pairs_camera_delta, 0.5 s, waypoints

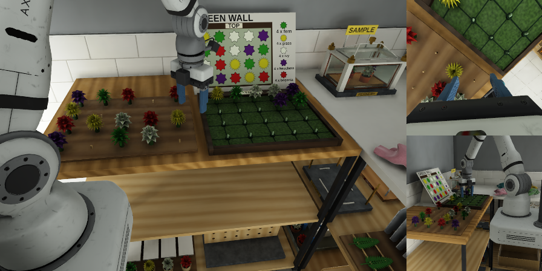R -31 -92 726, -1 78 63, 79 39 -48, 68. Base. Camera 499, 2 -78 -62

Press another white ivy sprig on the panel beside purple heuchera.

position x=-122 y=+47 z=-28 rotation rx=-0.2 ry=-0.2 rz=+0.2 | base forward=+0 left=+0 turn_left=+0.0
